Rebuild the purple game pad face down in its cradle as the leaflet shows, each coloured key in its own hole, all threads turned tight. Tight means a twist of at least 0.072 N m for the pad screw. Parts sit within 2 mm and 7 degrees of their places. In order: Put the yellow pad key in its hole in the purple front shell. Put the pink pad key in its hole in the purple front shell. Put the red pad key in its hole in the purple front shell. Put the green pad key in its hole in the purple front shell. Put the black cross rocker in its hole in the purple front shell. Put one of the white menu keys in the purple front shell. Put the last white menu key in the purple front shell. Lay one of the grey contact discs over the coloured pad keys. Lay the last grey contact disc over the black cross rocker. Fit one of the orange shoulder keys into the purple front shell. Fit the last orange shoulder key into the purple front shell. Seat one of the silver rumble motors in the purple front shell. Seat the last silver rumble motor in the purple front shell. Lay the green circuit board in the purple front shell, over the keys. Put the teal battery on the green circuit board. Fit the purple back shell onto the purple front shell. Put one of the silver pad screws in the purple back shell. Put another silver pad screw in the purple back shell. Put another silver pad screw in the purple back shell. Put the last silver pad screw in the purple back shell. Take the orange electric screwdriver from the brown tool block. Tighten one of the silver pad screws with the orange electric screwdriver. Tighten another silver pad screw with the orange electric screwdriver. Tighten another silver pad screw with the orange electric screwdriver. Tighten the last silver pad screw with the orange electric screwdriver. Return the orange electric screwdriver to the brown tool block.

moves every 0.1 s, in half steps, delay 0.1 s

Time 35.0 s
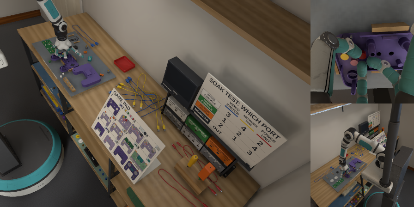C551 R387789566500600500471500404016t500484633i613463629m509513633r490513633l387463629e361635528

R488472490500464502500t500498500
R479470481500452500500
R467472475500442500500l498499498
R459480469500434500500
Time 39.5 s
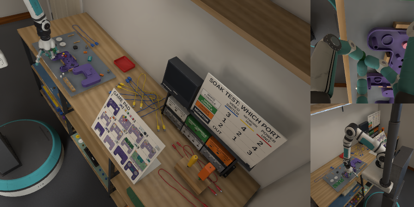C551 R366780552499600499599501486009t500488633i607466635m507509633r492511632l398467637e351621525

R533478529498422500500
R535486531498422502500
R537494531498422500500
R537498531498422500500
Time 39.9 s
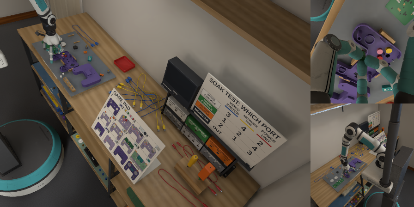C551 R375776560500600497585502552009t500488633i607466635m507509633r492511632l398467637e353622524

R535502533498420500500
R535506533498422498500
R535510531498424498500
R529514525498432498500
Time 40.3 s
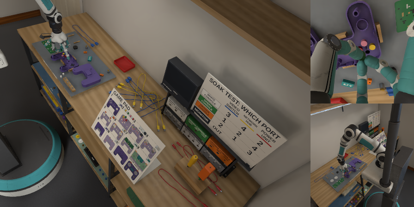C551 R382778567503600495547503588009t500488633i607466635m507509633r492511632l398467637e354625526

R523516519500442498500
R516514512500456498500
R510512506500470498500
R504508502502486500500
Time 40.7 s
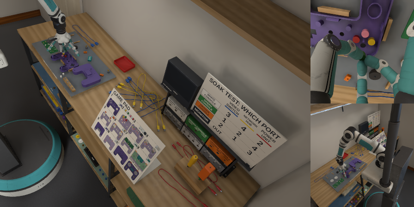C551 R387782571505600496506504600009t500488633i607466635m507509633r492511632l398467637e357631529

R502508500502496500500
R500506498
hold
Ri499500500m498500499r502498498l500500501
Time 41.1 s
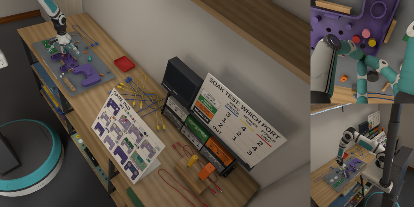C551 R387783571505600497504503600009t500488633i607466635m507509633r492511632l398467637e357632529

R500498496
hold
Ri496501503l501500500
R500500498l498499499
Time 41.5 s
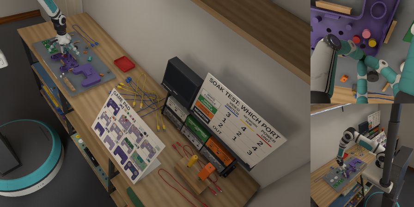C551 R387783571506600497504503600009t500488633i605466635m507510633r492511632l398467638e357632529

R500506498l499500499
R500514498l501500500
R498518496l501500500
R498520496l501500500
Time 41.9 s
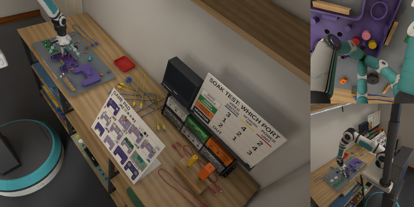C551 R387786571505600497505503600009t500488633i602467638m507510633r492511632l399467638e358635530

R500514498
R500508498500500500500m499499500r501499499
Rt500501500m499500500
R500500498t500499500m500501500r499500500
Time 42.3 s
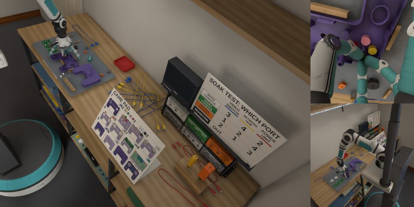C551 R387789571505600497504503600009t500489632i602467638m507510633r492511632l399467638e358637531

Rr499501500
Rt500498500m501501500
Rt500496500i505498496m502502500r499503500l495498497
Rt500497500i508497494m502502500r500501500l493498495
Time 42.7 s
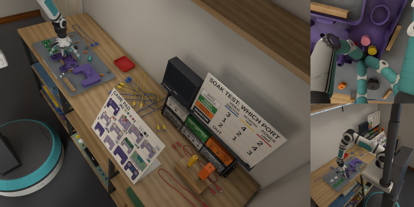C551 R387789571505600497504503600012t500486633i602467638m507511633r491512632l398466637e358637531

Ri509497493l492498494
Ri506498494m501501500l494498495
Ri503499497l495499496
Ri502499498l497499497
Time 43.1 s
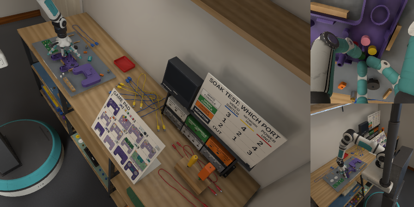C551 R387789571505600497504503600015t500484633i610464632m509513633r491512632l390464631e358637531

Ri504499496
hold
R500496498t500498500m501501500r499502500
R500486498t500495500i502499498m503504500r497504500
R500476498500498500500t500492500m505507500r495507500
R504470508500494502500t500490500m507509500r493509500
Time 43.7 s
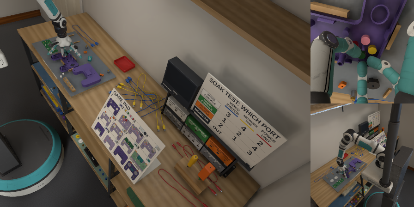C551 R387787571505600496504503600021t500481633i610464632m510515633r490515632l388464629e358635530

R509468518502490502500t500492500i503499497
R515476530502486502500t500495500
R519484541502484504500
R521492545502484504500
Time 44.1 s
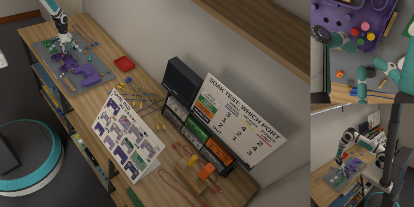C551 R390782577504600498495502600040t500472633i611464631m516522633r484522632l388464629e358635530

R523496545502484502500
R521496543502484502500
R519496543502484504500
R519498537502486502500
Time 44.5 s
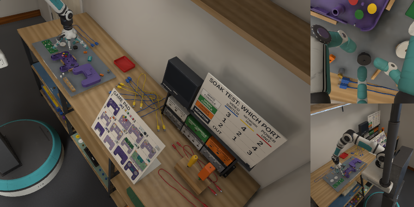C551 R394781586502600499484501599041t500472633i611464630m517523633r483523632l388464629e359639532

R515498530502490502500
R509498520502492502500
R508498512
R504498504500498500500
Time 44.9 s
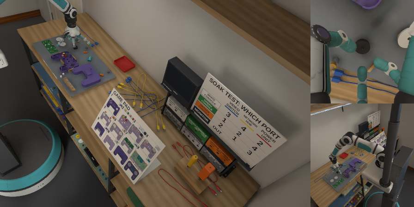C551 R397781594500600500475500597041t500472633i611464630m517523633r483523632l388464629e360645534

hold
hold
hold
R500510498502498500500
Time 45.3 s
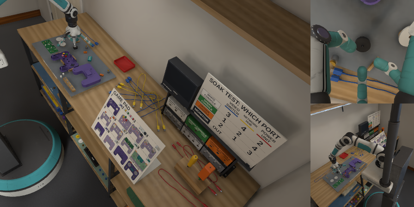C551 R398781594500600499475500597041t500472633i611464630m517523633r483523632l388464629e360645534

R500526500
R498534500500498500500
R498536498
R500528498
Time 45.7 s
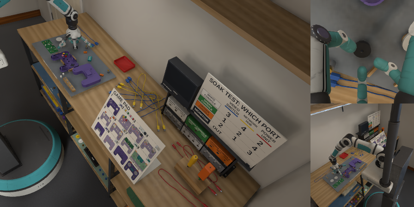C551 R398787595500600500473500596041t500472633i611464630m517523633r483523632l388464629e361649535

R500518496
R500506496
hold
hold
